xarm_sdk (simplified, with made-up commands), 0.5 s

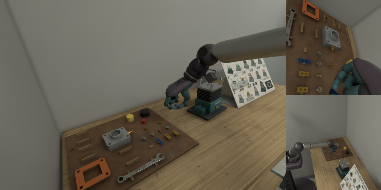R 566 -67 121, 8 -9 -99, 49 87 -3, 2, tips 17 34 106, 19 58 108, 7 45 64, -10 42 57, -22 41 52. Base. Camera 177 278 417, 82 -41 -40, -48 -87 -9
arm.set_servo_cartesian([566.3, -67.4, 121.5, -178.0, 6.6, 150.9])
arm.set_gripper_position(20)
arm.move_thumb(17.5, 33.8, 106.3)
arm.move_index(18.7, 57.6, 107.7)
arm.move_middle(6.6, 44.5, 63.9)
arm.move_ring(-10.0, 42.0, 57.3)
arm.move_little(-21.6, 41.3, 52.1)
base.move(0.0, 0.0, 0.0)

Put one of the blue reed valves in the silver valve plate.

arm.set_servo_cartesian([592.7, -180.2, 182.8, -178.0, 6.8, 126.6])
arm.set_gripper_position(0)
arm.move_thumb(17.6, 37.2, 104.9)
arm.move_index(18.6, 54.5, 106.4)
arm.move_middle(6.6, 44.6, 63.9)
arm.move_ring(-10.4, 41.4, 57.8)
arm.move_little(-21.3, 41.3, 52.1)
